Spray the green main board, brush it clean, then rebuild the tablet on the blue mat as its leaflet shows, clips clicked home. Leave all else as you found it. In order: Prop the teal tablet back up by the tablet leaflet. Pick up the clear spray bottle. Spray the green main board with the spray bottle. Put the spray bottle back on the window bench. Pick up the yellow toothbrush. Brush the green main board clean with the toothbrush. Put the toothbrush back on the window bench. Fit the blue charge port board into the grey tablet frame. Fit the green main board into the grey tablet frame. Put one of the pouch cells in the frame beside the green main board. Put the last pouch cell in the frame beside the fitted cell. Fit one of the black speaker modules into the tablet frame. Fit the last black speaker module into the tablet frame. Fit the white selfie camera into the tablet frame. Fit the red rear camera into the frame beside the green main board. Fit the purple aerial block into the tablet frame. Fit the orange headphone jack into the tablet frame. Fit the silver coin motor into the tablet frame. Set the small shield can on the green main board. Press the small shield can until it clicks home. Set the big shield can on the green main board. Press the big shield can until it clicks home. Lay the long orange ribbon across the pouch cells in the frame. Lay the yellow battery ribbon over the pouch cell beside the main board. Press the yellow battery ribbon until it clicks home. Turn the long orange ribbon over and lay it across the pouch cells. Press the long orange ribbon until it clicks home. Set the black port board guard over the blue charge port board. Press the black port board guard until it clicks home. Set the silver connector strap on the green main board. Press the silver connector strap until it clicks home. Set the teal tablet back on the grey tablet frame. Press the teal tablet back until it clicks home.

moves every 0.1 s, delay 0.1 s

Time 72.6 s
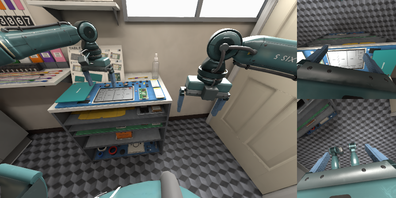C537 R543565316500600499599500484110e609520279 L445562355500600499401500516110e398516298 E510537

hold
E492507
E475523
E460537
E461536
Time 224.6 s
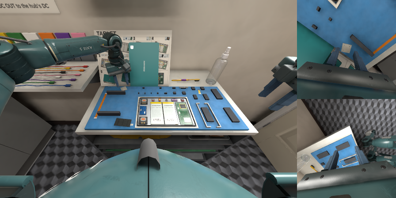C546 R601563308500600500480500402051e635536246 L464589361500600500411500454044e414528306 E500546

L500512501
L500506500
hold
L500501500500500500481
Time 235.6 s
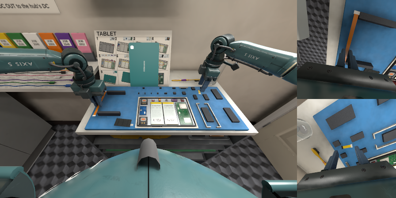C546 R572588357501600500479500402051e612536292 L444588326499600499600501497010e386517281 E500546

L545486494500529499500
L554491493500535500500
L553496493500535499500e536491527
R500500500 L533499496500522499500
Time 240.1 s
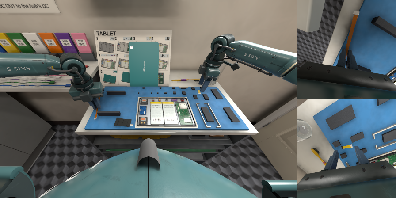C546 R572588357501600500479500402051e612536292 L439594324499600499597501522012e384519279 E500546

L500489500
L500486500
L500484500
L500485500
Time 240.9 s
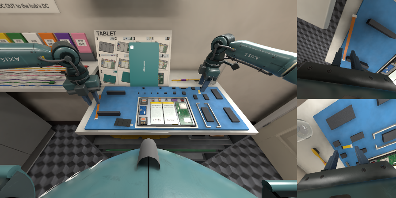C546 R572588357501600500479500402051e612536292 L439586324499600499597501522026e383517277 E500546

L501494494
L503490486
L507494472e493496488
L509502462e492499487
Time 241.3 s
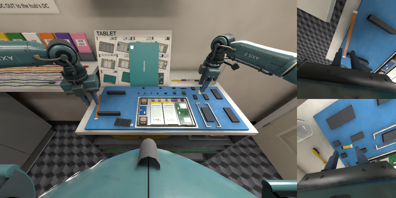C546 R572588357501600500479500402051e612536292 L441583318499600499597501522026e382516274 E500546

L507509468e494502491
L504513481
L502510492
hold
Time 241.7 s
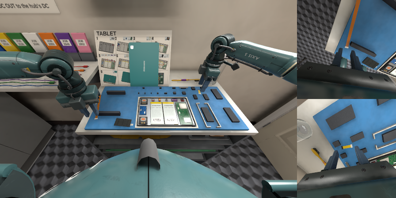C546 R572588357501600500479500402051e612536292 L443587309499600499597501522026e380517272 E500546

hold
hold
L500511500
L500522500499500500500
L500521500
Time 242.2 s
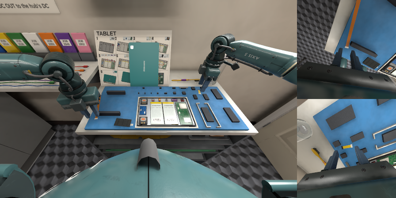C546 R572588357501600500479500402051e612536292 L443589309499600499597501522026e380518272 E500546

L500513500
L500506500
hold
hold
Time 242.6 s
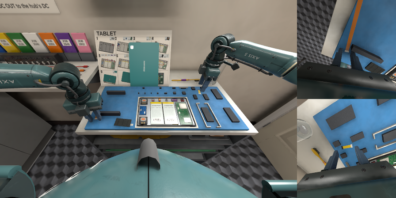C546 R572588357501600500479500402051e612536292 L443595309499600499597501522026e380520274 E500546

L500502500500500500482
hold
hold
hold
hold
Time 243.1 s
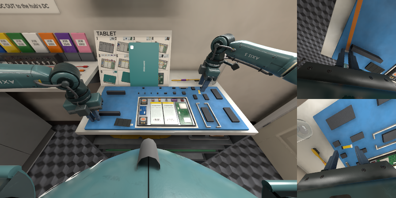C546 R572588357501600500479500402051e612536292 L443595309500600499597501522012e380520274 E500546

hold
L499502500500500500495
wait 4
L499501500
L499498500
L499493500
L500486500
L501481500
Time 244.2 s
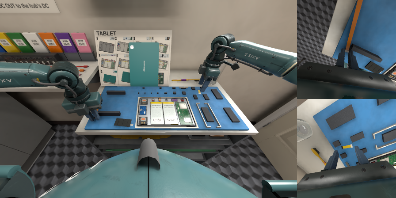C546 R572588357501600500479500402051e612536292 L443592309500600499597501522012e380519273 E500546

L501480500
L500482500
L500489500
Le501495499
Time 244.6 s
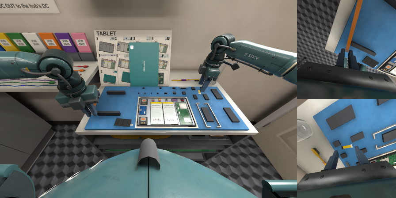C546 R572588357501600500479500402051e612536292 L443585309500600499597501522012e379517272 E500546

hold
L500500500
L502499500500502500500
L511497501500508500500
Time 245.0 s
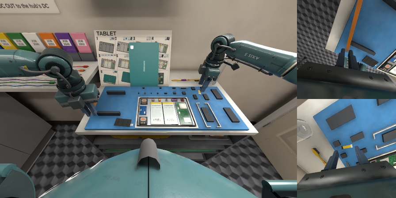C546 R572588357501600500479500402051e612536292 L443585309500600499598501522012e380516272 E500546

L523495502500515500500
L534495505500527500500
L540495506500536500500
L542496507500541499500e532491531
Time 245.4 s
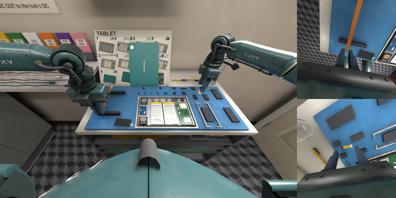C546 R572588357501600500479500402051e612536292 L454583310499600499600501492012e386513279 E500546

L541498507500542499500e532493528
L539500507500542499500
L539501507500542500500
L539502507500542500500
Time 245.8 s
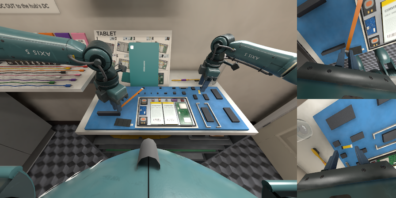C546 R572588357501600500479500402051e612536292 L473583314499600499572500431012e403511294 E500546

L539504507500542499500
L539507507500541499500
L537511507501539499500e534508518
L530515505501531499500
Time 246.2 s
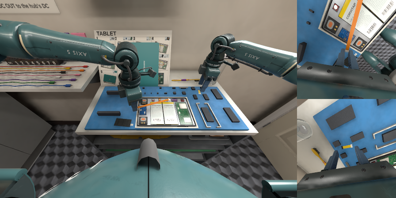C546 R572588357501600500479500402051e612536292 L488585316499600499526499404012e414514302 E500546

L521517504501521499500
L511512502500510499500
L503504500500503500500
hold
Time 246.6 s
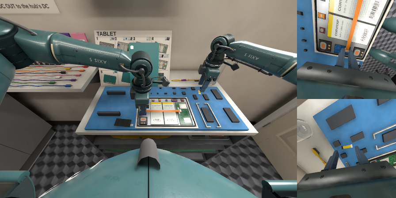C546 R572588357501600500479500402051e612536292 L495591318500600499500499400012e423518306 E500546

hold
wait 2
L500503501
L500507501
L500507500
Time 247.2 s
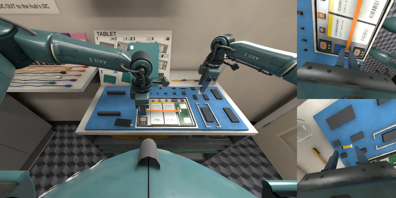C546 R572588357501600500479500402051e612536292 L495591318499600500500500400012e423518306 E500546

L500505500
L500504500
L500504500
L500503500
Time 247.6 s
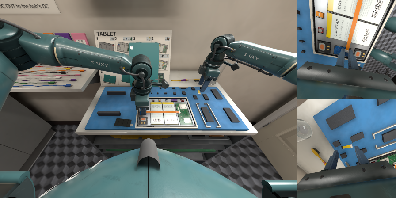C546 R572588357501600500479500402051e612536292 L495594318499600499500499400012e424519307 E500546

hold
hold
L500498500
L500497499
hold
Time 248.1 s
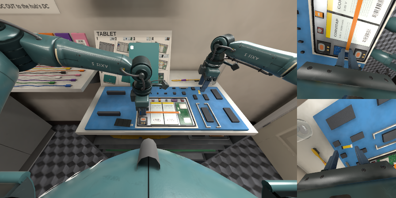C546 R572588357501600500479500402051e612536292 L495594318499600499500499400012e423519307 E500546

hold
L501501500
L501503500
hold
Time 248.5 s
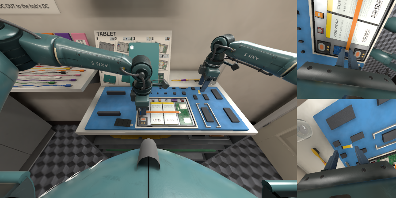C546 R572588357501600500479500402051e612536292 L495594318499600499500499400012e424519307 E500546

hold
hold
L500500500500500500510
L500500500500500500506
hold
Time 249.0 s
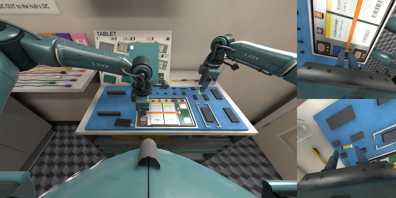C546 R572588357501600500479500402051e612536292 L495594318499600499500499400012e424519307 E500546

hold
L500498500
L500493500
L507492500
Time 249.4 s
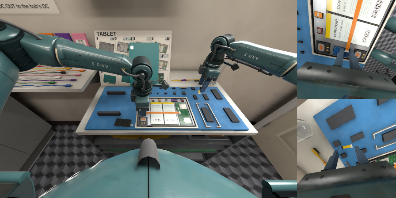C546 R572588357501600500479500402051e612536292 L495594317499600499500499400018e424519307 E500546

L520496500
L529499500500500500482
L532500500
L532500500500500500500
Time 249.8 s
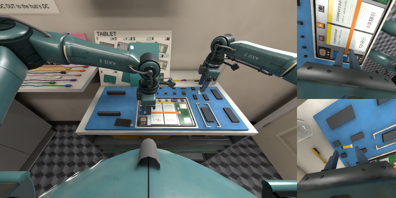C546 R572588357501600500479500402051e612536292 L503592318499600499500499400017e430519308 E500546

L533500500
L525502500
L512506500
L503510500
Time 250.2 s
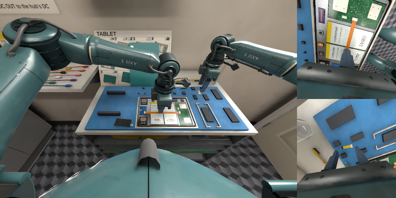C546 R572588357501600500479500402051e611536292 L515592318499600499500499400000e443520310 E500546

L500512500
L500511500
hold
hold
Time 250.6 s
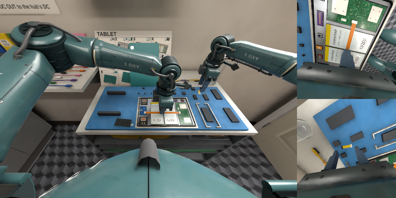C545 R572588357501600500479501402051e612536292 L516594318500600500500500400000e444521311 E500546

R501499501500506500497 L500500500
R501496500500513500488 L498489499500499500518e498490497
R500494499500523500500 L490479497500491500500
R499494498500531500493 L479475494500480500540
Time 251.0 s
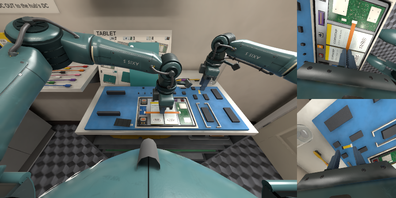C546 R572587356501600500467500406039e612536292 L515591317499600500502500400008e443519310 E500546

R499497498500536500500 L469480491500470500500
R500499498500537500494 L462486489500463500540
R500500498500538500500 L459491488500460500535
R500500498500538500500 L459494488499459500539e462484484
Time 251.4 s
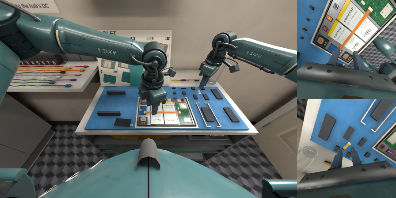C546 R572585356501600500424500435026e612535292 L502583314499600500547500412044e431512306 E500546

R500501498500538500500 L459497488499460500500
R500501498500538500500 L460500488500460500500
R499503498500537500500 L460504487500460501500
R500504499500534501497e501498499 L462507488499462501500
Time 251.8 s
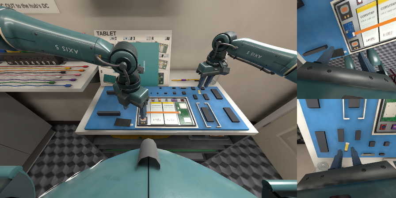C546 R572586355501600499401501485026e612536291 L484582308500600500588500453079e415506299 E500546

R500505499500526501500 L471510492499472500500
R500504499501518500500 L481512495500482500500
R500504499500509499500 L491509497500491501500
R501502500500503500500
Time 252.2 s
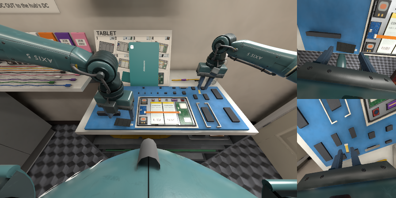C546 R572587354500600499402500520023e613535291 L474586305500600499599500488079e404507293 E500546

hold
L500500500500500500500
hold
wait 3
R499510500
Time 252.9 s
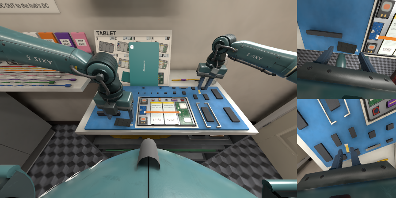C546 R572588355500600499402500521023e613535291 L473587305499600499599501489079e403507292 E500546

R498520500499500500500
R499520500
R500512500
R500506500
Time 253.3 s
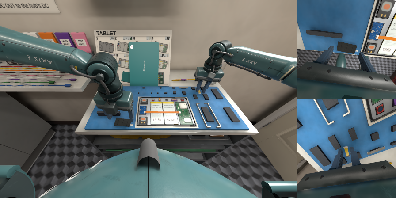C546 R572594354500600498402501521023e612538291 L473587305499600499599501489079e403507292 E500546

hold
hold
R500501500500500500484
hold
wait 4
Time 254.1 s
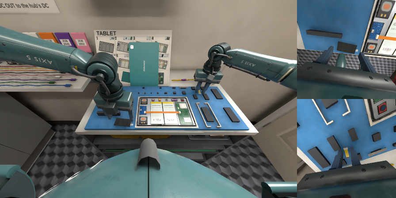C546 R572595354500600498402500521023e612538291 L473587305499600499599501489079e404507293 E500546

hold
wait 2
R501501500500500500495
hold
hold
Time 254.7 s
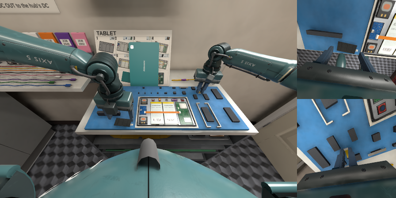C546 R571595354500600498402500521012e612538291 L473587305499600499599501489079e404507293 E500546

R501494500
R500487500500498500500
R492481495500489500500
R483481488500479500500
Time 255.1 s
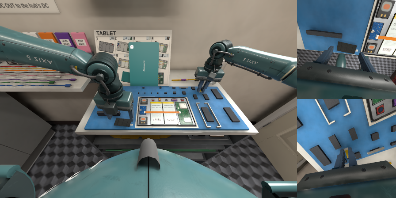C546 R571592354500600498402500518012e613537291 L473587305499600499599501489079e403507292 E500546

R476485482500469500500
R473490480500464501500
R470494478500461501500
R470496478500460501500
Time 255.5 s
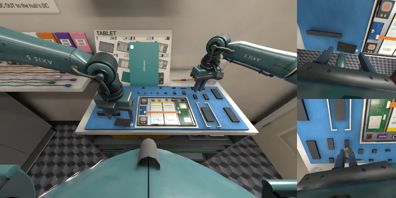C546 R561586347500600499404499472012e612535291 L473587305499600499599501489079e403507292 E500546

R471498478500460501500
R471500478500461501500e497498503
R470502478501461501500e493498506
R470503478501461501500e492499507
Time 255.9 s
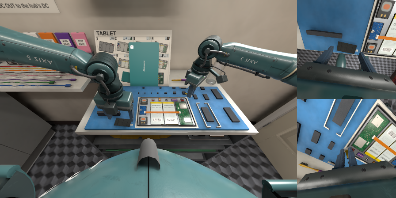C546 R549585337499600499436499423012e611535292 L473587305499600499599501489079e403507293 E500546

R471506478500461501500
R472508479500463501500
R478511484501471501500
R486512490501481501500
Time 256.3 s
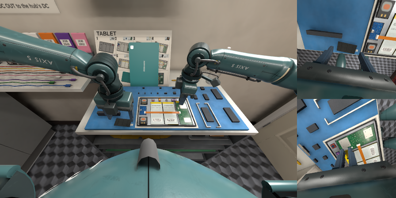C546 R537588328498600500486499401012e607536296 L473587305499600499599501489079e404507293 E500546

R494509495500491501500
hold
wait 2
R500501500500500500500
R499503499
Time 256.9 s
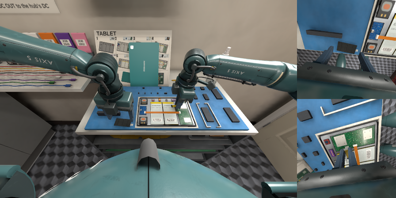C546 R534591326497600500498500400012e606538297 L473587305499600499599501489079e404507293 E500546

R499505499499499500500
R499505500
R500504500500500500500
R500504500
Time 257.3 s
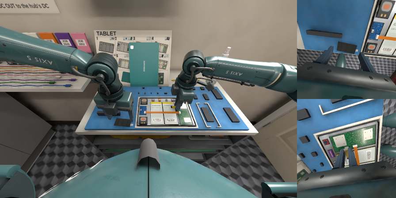C546 R534593326497600499499499400012e606539297 L473587305499600499599501489079e404507293 E500546

hold
hold
hold
R500501501500500500510
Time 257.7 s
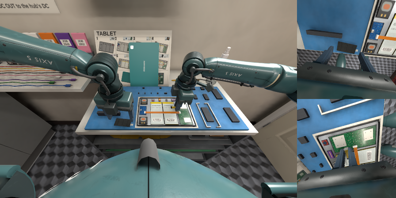C546 R534593326497600499499499400012e606539297 L473587305499600499599501489079e404507293 E500546

R500501501500500500506
hold
hold
R500498500
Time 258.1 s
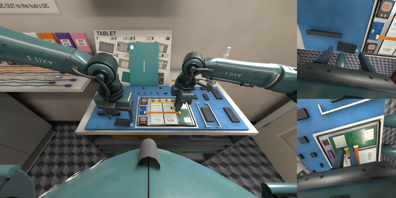C546 R534594326497600499499499400018e606539297 L473587305499600499599501489079e404507293 E500546

R500495500
R498493500501500499500
R495495499501500497500
R494498499500500496500
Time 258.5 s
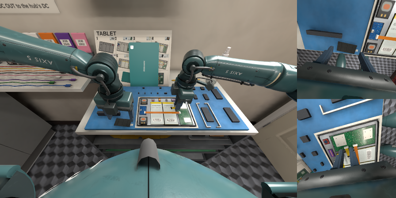C546 R533591326499600500499500400018e604538298 L473587305499600499599501489079e404507293 E500546

hold
R499500500
hold
R500500500500500500482
hold
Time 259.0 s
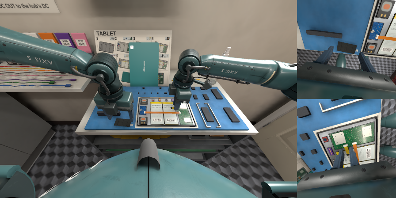C546 R532591325501600499499499400018e603538299 L473587305499600499599501489079e404507293 E500546

hold
hold
hold
hold
